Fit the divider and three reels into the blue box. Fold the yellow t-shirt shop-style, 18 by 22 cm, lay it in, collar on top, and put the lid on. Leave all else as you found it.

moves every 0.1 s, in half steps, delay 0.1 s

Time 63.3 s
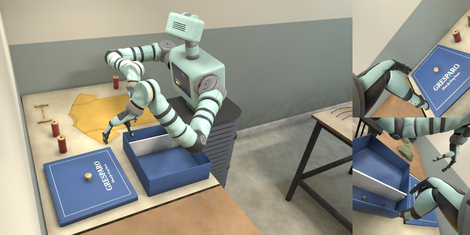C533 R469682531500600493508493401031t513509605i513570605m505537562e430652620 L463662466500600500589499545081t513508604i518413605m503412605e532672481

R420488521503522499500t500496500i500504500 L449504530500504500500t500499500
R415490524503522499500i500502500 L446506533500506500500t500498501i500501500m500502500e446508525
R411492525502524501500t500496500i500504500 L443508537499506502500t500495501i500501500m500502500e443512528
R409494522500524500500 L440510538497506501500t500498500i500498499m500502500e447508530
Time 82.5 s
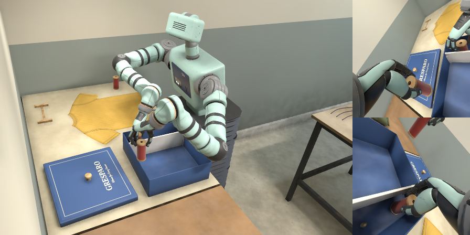C533 R475704522499600502447502415026t513520604i518557606m503561605e443651602 L483671470500600500599500488028t513481604i518441605m504439605e554678480

R501506504
R499506504
R499506502
R501504503
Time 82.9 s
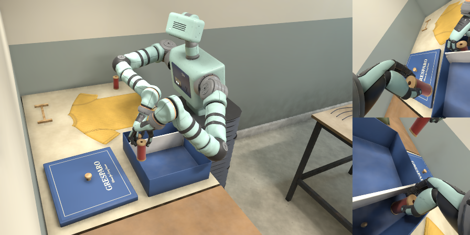C533 R474706522499600502447502415026t513520604i518557606m503561605e443653602 L483671470500600500599500488028t513481604i518441605m504439605e554678480

R501504503
hold
R501496503
R499496502
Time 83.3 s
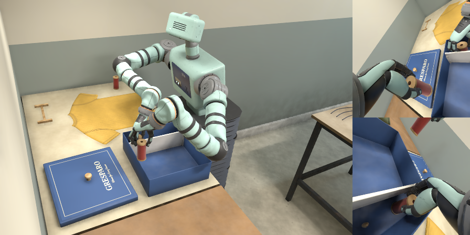C533 R475707522499600502447502415026t513520604i518556605m503561605e443653602 L483671470500600500599500488028t513481604i518441605m504439605e554678480

hold
hold
R501498504
hold
